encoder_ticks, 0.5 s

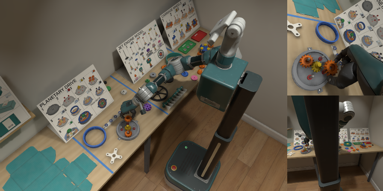R joints 52 -2 -83 89 24 -72 51, 439 263 102, -1 0 -100, 78 62 0, 23, tips 15 20 124, 16 72 125, 6 45 65, -10 43 57, -22 41 52. Torso joints 827. Base. Camera -81 886 1351, 34 -51 -79, -84 -55 0
2643,2020,1109,3059,2322,1227,2625,23,15,20,124,16,72,125,6,45,65,-10,43,57,-22,41,52,827,0,0,2048

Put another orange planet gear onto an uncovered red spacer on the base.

2661,2025,1071,3032,2332,1268,2654,8,15,26,123,16,67,124,6,45,65,-10,43,57,-21,41,53,827,0,0,2048
